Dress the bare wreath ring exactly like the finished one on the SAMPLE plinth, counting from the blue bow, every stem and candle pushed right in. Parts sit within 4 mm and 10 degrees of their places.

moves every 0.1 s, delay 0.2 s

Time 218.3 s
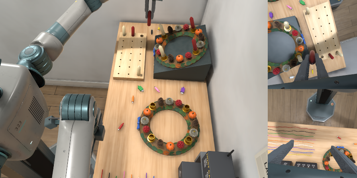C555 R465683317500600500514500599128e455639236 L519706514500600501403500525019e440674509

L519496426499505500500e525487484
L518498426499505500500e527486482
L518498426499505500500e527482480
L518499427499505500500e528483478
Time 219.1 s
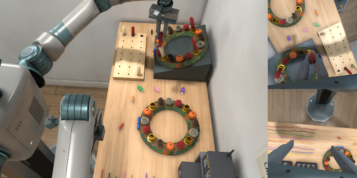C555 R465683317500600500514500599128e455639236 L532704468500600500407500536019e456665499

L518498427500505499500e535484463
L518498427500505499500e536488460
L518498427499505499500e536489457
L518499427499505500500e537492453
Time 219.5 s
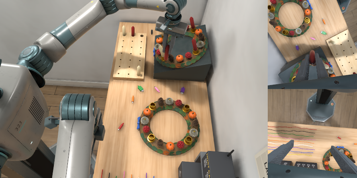C555 R465683317500600500514500599128e455639236 L537704448500600501408499540019e466661489

L519499427499505500500
L519500427500505500500
L518501427500505499500
L518503428500505499500
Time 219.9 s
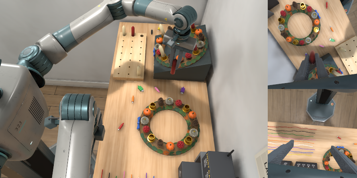C555 R465683317500600500514500599128e455639236 L544704423499600500411499546019e477658475

L518505428500505499500
L518508428500505499500
L518511428500505499500
L518516430500505499500
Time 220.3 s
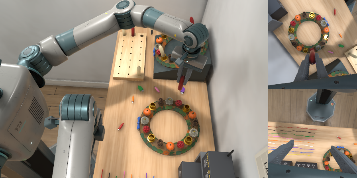C555 R465683316500600500514500599128e455639236 L550706400500600500414499551019e487657458

L517521431499505499500
L516528435499505499500
L515535439500505499500
L513545448500505499500
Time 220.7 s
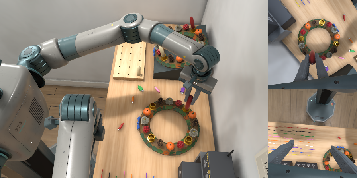C555 R465683316500600500514500599128e455639236 L556710380500600500416499555019e495658438

L510552457500505499500
L507553471
L503546484
L501530493
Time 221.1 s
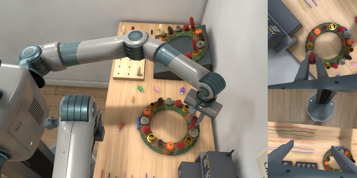C555 R465683316500600500514500599128e455639236 L561723362500600501419499559019e499665420

hold
hold
hold
hold
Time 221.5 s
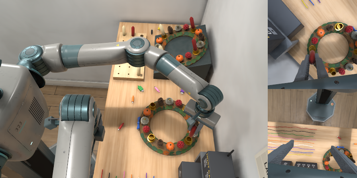C555 R465683316500600500514500599128e455639236 L562735358500600500420500560019e500671417

hold
hold
L499499501
L499499502
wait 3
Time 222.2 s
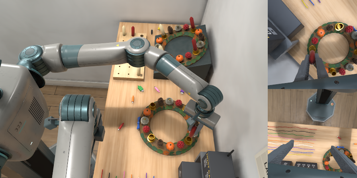C555 R465683316500600500514500599128e455639236 L562735358500600500420500560019e500672417

L498499501
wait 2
L499513501
L499525502
L499531502
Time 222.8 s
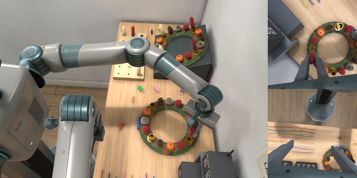C555 R465683316500600500514500599128e455639236 L562735358500600500420500560019e500672417

L499528502
L499522501
L499516501
L498510500
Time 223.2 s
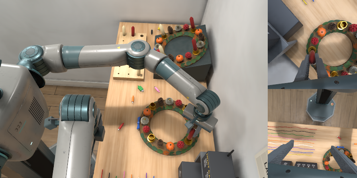C555 R465683316500600500514500599128e455639236 L562745359500600500420500560019e500676418

hold
hold
hold
L499499501
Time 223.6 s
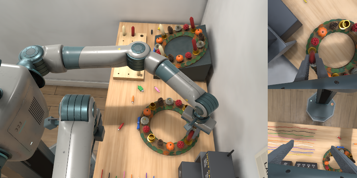C555 R465683316500600500514500599128e455639236 L562748359500600500420500560019e500679418

L499499501500501500500
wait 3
L498505500e500501495
L498511500
L498514500
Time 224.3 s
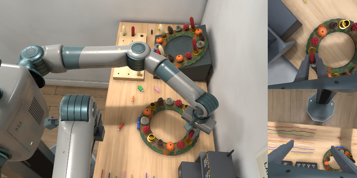C555 R465683316500600500514500599128e455639236 L562748359500600500421500561019e500679418

L499512501
L499508501
hold
hold
